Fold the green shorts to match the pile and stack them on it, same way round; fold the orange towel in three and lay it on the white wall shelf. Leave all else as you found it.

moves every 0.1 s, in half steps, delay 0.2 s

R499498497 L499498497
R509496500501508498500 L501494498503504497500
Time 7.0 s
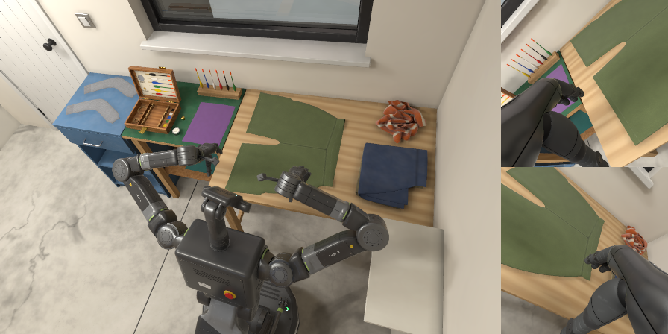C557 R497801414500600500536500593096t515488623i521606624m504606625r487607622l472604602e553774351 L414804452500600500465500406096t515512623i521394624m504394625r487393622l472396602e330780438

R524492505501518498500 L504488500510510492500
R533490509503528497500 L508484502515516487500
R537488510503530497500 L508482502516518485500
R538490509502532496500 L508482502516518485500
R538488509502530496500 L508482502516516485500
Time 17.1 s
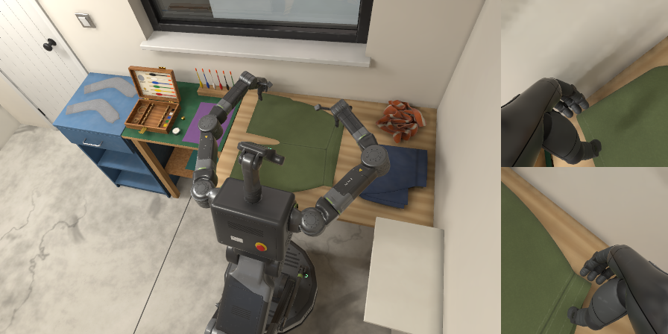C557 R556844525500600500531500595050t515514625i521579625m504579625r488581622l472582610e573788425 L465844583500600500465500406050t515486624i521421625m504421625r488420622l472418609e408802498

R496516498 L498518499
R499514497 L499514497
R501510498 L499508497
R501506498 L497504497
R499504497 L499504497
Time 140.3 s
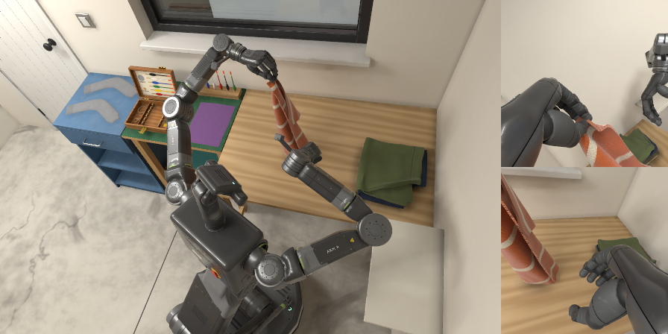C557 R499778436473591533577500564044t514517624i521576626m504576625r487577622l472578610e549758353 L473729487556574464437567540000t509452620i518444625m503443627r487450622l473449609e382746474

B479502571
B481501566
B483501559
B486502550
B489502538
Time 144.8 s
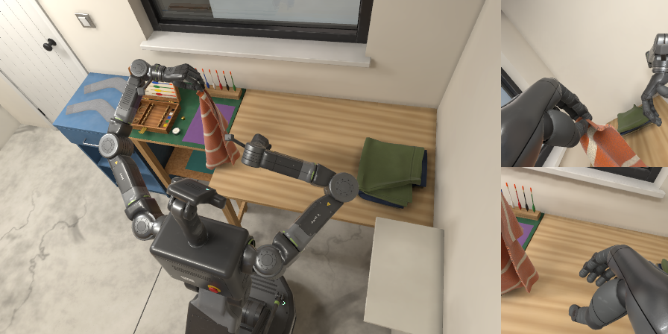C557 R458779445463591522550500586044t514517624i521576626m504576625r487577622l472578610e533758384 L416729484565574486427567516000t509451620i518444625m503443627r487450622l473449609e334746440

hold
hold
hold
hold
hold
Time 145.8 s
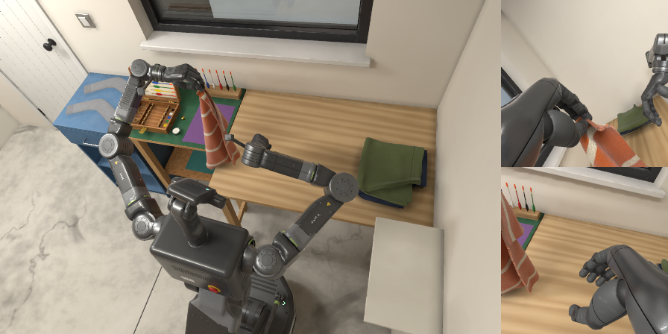C557 R458779445463591522550500586044t514517624i521576626m504576625r487577622l472578610e533758384 L416729484565574486427567516000t509451620i518444625m503443627r487450622l473449609e334746440

hold
hold
hold
hold
hold
hold
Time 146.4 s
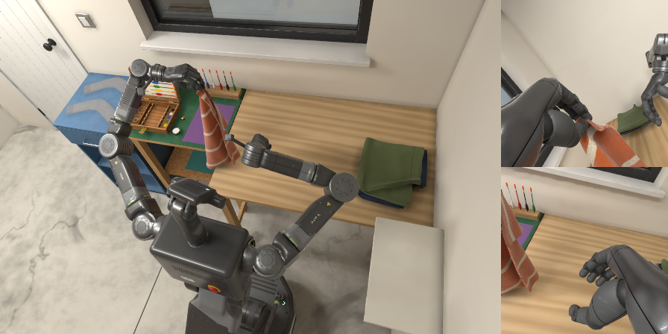C557 R458779445463591522550500586044t514517624i521576626m504576625r487577622l472578610e533758384 L416729484565574486427567516000t509451620i518444625m503443627r487450622l473449609e334746440

hold
hold
L500496496
L496494494500498500500
L490490493500496500500
L484486492500494500500
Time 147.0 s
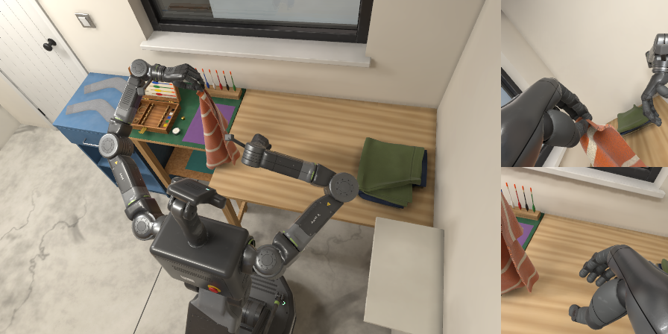C557 R458779445463591522550500586044t514517624i521576626m504576625r487577622l472578610e533758384 L415728484565574486427567516000t509451620i518444625m503443627r487450622l473449609e334746440

L477482492500494500500
L470478488500492500500
L466476489502490501500e471484478
L459474488502488501500e466484473
L456472486500486500500e461488469
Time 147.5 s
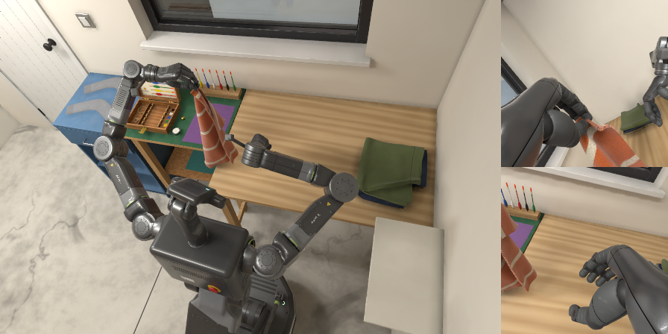C557 R458779445463591522550500586044t514517624i521576626m504576625r487577622l472578610e533758384 L410725483566574489427567512000t509451620i518444625m503443627r487450622l473449609e330745438

L454474485500486500500e461492469
L452476485500486500500e462490467
L449476486500486500500e463490465
L448476485500484500500e460494462
L447478482500484500500e462492463
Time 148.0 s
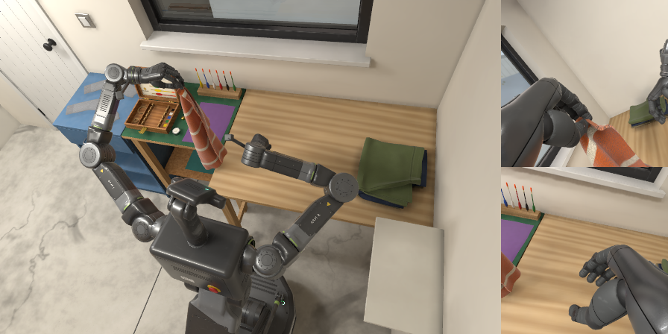C557 R458779445463591521550500586044t514517624i521576626m504576625r487577622l472578610e533758384 L398719481567574497426567503000t509451620i518444625m503443627r487450622l473449609e320742430

L447482482500486500500e465492462
L447482482500486500500e466494460
L447484482502484501500e466496460
L447486482501486503500e470496460
L447488482499486502500e472498461
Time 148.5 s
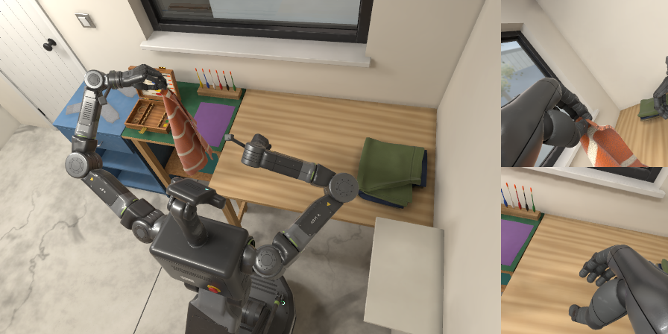C557 R458778445463591522550500586044t514517624i521576626m504576625r487577622l472578610e533758384 L384715477567574506426567493000t509451620i518444625m503443627r487450622l473449609e311741420

L447490482500486500500e470502460
L443492480500486500500e470508460
L438494476500486500500e469510457
L435498474500484500500e468518459
L435500474500484500500e469522462
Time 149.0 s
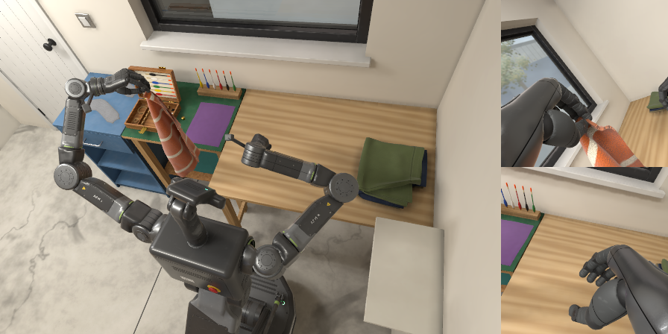C557 R458779445463591522550500586044t514517624i521576626m504576625r487577622l472578610e533758384 L369713474565574514427567484000t509451620i518444625m503443627r487450622l473449609e303741410

L437504475499486502500e474524466
L441508475501488503500e476524467
L445512477502490501500e477530469
L446514478500492500500e480534477
L451518477499494502500e482536481
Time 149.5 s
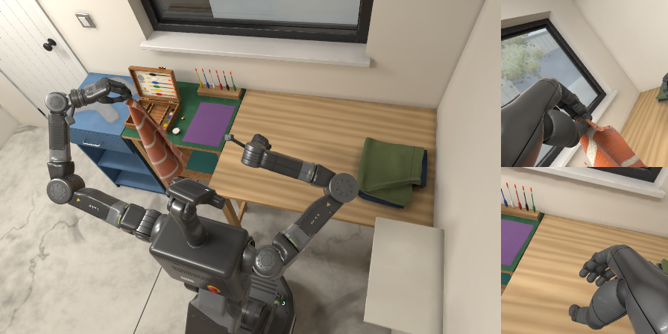C557 R458778445463591522550500586044t514517624i521576626m504576625r487577622l472578610e533758384 L352715468563574523430567475000t509451620i518444625m503443627r487450622l473449609e294748399

L456522480499494502500e484538486
L464524481e487538490
L470524484e491538496
L476524485e493538501
L483522488e496538505
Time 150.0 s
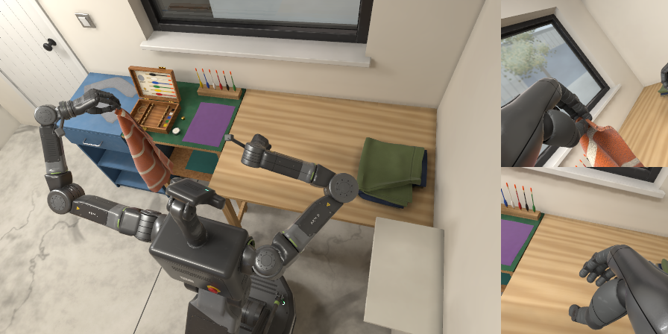C557 R457779445463591522550500586044t514517624i521576626m504576625r487577622l472578610e533758384 L341721463562574525431567472000t509451620i518444625m503443627r487450622l473449609e291756396

L489518491500502500500e498536508
L494514493e500530513
L498510495e500522515
L501508494501502503500e500512504
L501510494501504503500
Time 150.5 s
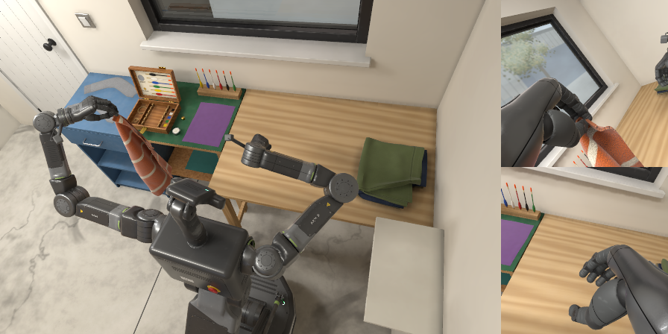C557 R458778445463591522550500586044t514517624i521576626m504576625r487577622l472578610e533758384 L337726461563574525431567473000t509451620i518444625m503443627r487450622l473449609e290766398

L502516492500506500500
L503518493500506500500e491494472
L506520492500506500500e494502484
L511518494500508500500e496496485
L512514497500508500500e496482480
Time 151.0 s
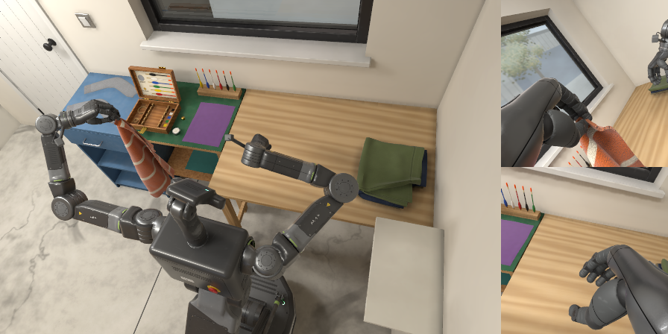C557 R458778444463591522550500586044t514517624i521576626m504576625r487577622l472578610e533758384 L338730460563574522430567476000t509451620i518444625m503443627r487450622l473449609e289766394

L523514497500512500500e498478481
L536518494500516500500e501500503
L545518492500518500500e506522531
L547512493500518500500e508534539
L545504494500516500500e511524538
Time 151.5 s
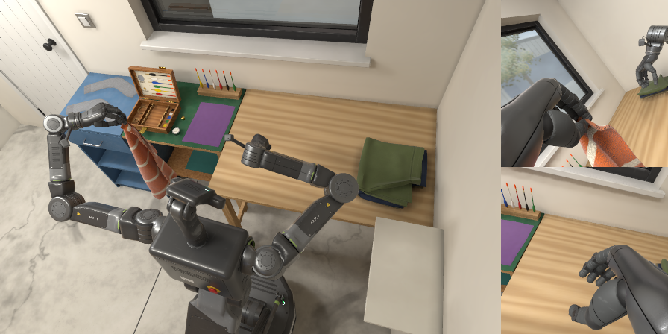C557 R458778444463591522550500586044t514517624i521576626m504576625r487577622l472578610e533758384 L343735459565574515428567483000t509451620i518444625m503443627r487450622l473449609e288764391

L544502491500514500500e509514533
L545498492500514500500
L550500501500518500500e521514549
L555500510500522500500
Re501498503 L558500518500522500500e532504561
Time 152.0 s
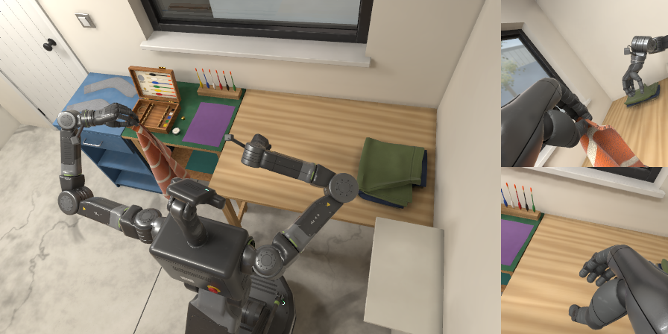C557 R458778444463591522550500586044t514517624i521576626m504576625r487577622l472578610e533758384 L354737457567574506426567493000t509451620i518444625m503443627r487450622l473449609e291769400

L559500516500520500500e529498553
L557496511500518500500e527492546
L554496507500516500500e527494541
L550492505501514498500e525492536
L544492505501514498500e526492534
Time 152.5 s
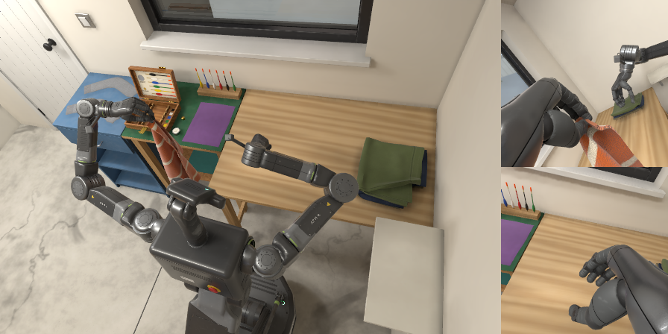C557 R458779445463591522550500586044t514517624i521576626m504576625r487577622l472578610e533758384 L369737461566575493426567507000t508451620i518444625m503442627r487450622l473449609e300770417

L538494504500512500500e522492528
L532494502500508500500e519492522
L527494499500506500500e513494515
L519494498e510496511
L512496497502504501500e507498508
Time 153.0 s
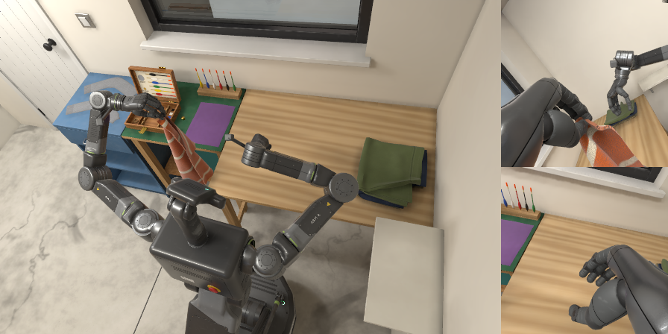C557 R458779445463591522550500586044t514517624i521576626m504576625r487577622l472578610e533758384 L378736462566574487427567514000t508451620i518444625m503442627r487450622l473449609e305768423

Le503496503
hold
hold
hold
hold
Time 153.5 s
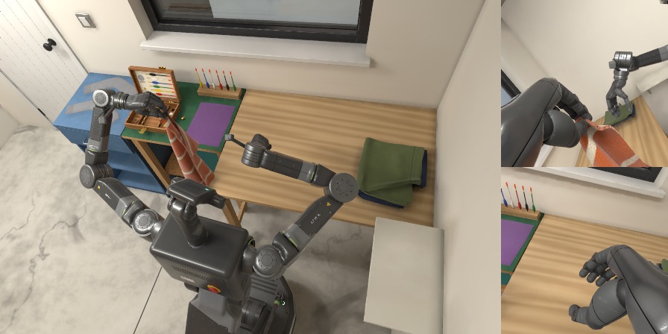C557 R458779445463591522550500586044t514517624i521576626m504576625r487577622l472578610e533758384 L380736462565575486427567516000t508451620i518444625m503442627r487450622l473449609e306767425

hold
hold
L501496494
hold
hold
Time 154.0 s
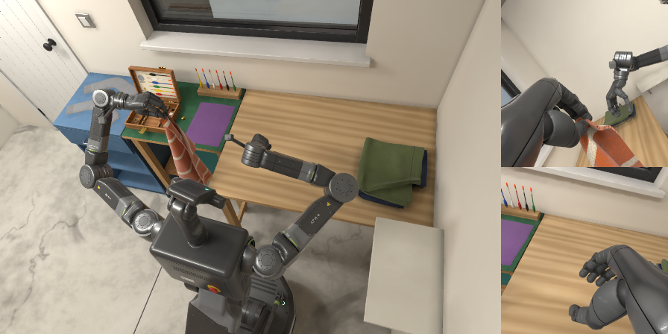C557 R458779445463591522550500586044t514517624i521576626m504576625r487577622l472578610e533758384 L380736462565574486427567516000t508451620i518444625m503442627r487450622l473449609e306767425

hold
hold
hold
hold
hold
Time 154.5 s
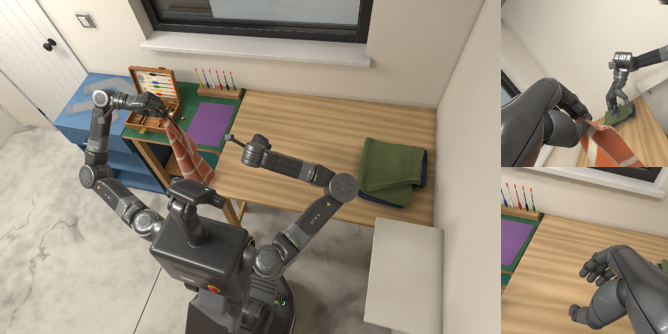C557 R458779445463591522550500586044t514517624i521576626m504576625r487577622l472578610e533758384 L380736462565574486427567516000t508451620i518444625m503442627r487450622l473449609e306767425

hold
hold
R503498497503502503500 L517492506
R503498497506502507500 L534486513
R507498499508504510500 L544482518
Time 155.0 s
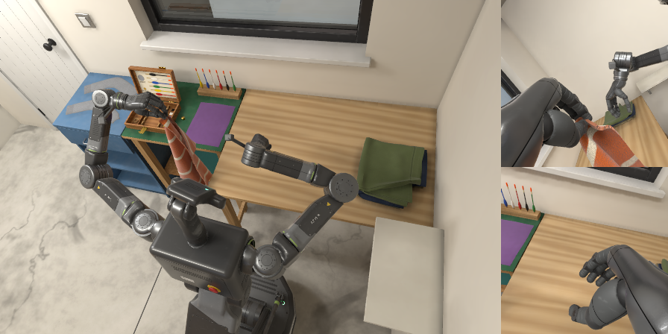C557 R458779445463590522550500586044t514517624i521576626m504576625r487577622l472578610e533758384 L380736462565574486427567516000t508451620i518444625m503442627r487450622l473449609e306767425

R508498497508504510500 L546482519500500500500
R508498497509506513500 L544482518
R505496498511506514500 L543482517
R507496499511506514500 L541484517
R508498497513506515500 L543484517
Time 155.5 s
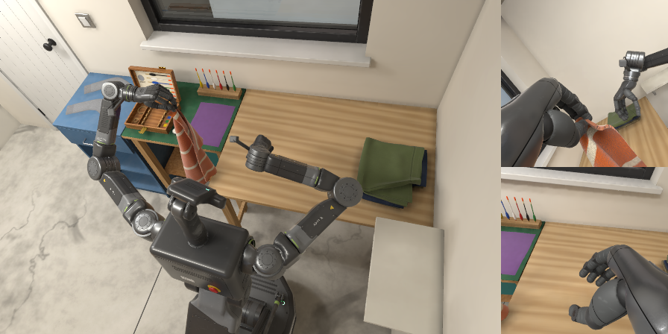C557 R459778445456585530554499584044t514517624i521576626m504576625r487577622l472578610e536762381 L390732467565574486427567516000t508451620i518444625m503442627r487450622l473449609e314765432

R509498500512506517500 L543482517
R509498500514506517500 L543482517
R509498500514508517500 L541488517
R508498497514508517500 L537494515500498500500
R510498498514508517500 L536498512e518490508
